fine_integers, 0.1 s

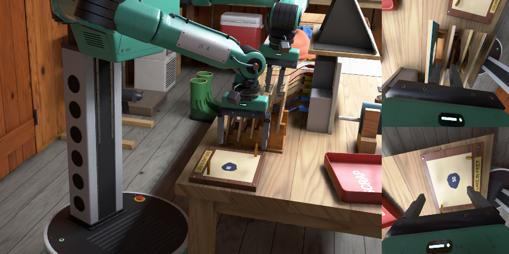R 639 -170 92, 1 0 -100, -91 -41 -1, 101. L 584 65 169, -6 -2 -100, -91 -41 7, 20. Base. Camera 1295 -1232 612, -57 74 -37, 78 62 4
63898,-17008,9151,-26359,16996,-69,10100,58374,6524,16922,25963,-16690,-626,2045,0,0,0

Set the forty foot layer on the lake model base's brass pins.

63895,-17014,9148,-26358,16996,-70,10100,58440,6558,16544,25971,-16689,-591,2045,-1,-1,2
